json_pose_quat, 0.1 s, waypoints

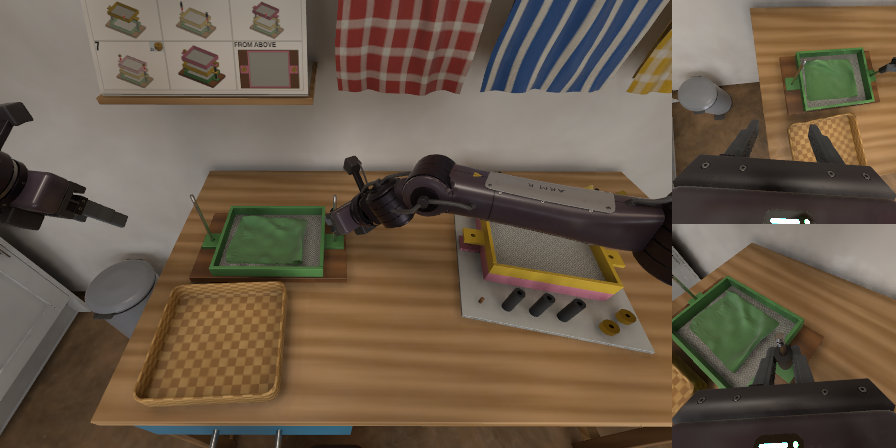R 603 3 113, 54 45 -71, 65 -76 0, 21. L 466 384 254, 42 -17 -89, -23 -97 8, 69. Base. Head 0 47. Camera 135 2 595, 68 0 -73, 0 -100 0
{"right": {"position": [0.603, 0.003, 0.113], "rotation": [0.131, -0.868, -0.318, -0.357], "gripper": 0.021}, "left": {"position": [0.466, 0.384, 0.254], "rotation": [0.065, 0.967, -0.102, 0.223], "gripper": 0.069}, "base": [0.000, 0.000, 0.000], "head": [-0.001, 0.820]}

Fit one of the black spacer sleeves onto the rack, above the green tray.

{"right": {"position": [0.603, 0.003, 0.082], "rotation": [0.130, -0.869, -0.317, -0.357], "gripper": 0.000}, "left": {"rotation": [0.065, 0.967, -0.106, 0.223]}, "head": [0.003, 0.826]}
